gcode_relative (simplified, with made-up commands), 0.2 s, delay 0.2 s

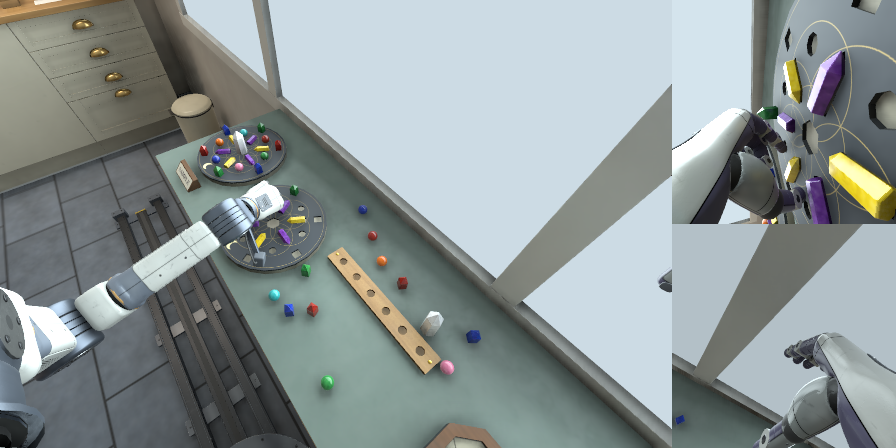R 641 -63 395, 0 0 -100, 100 0 0, 96, tips 15 -12 123, 21 106 124, 4 106 125, -13 107 122, -28 104 102. L 424 547 32, 2 71 -70, -100 1 -2, 28, tips 15 -17 125, 15 -77 125, 6 -43 74, -10 -41 64, -22 -39 59. Camera 276 11 632, 35 49 -79, 81 -59 -1

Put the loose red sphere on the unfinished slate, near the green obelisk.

T2 G91 G1 X19.5 Y-24.6 Z11.3 A-4.4 B-0.1 C0.0 S28.5
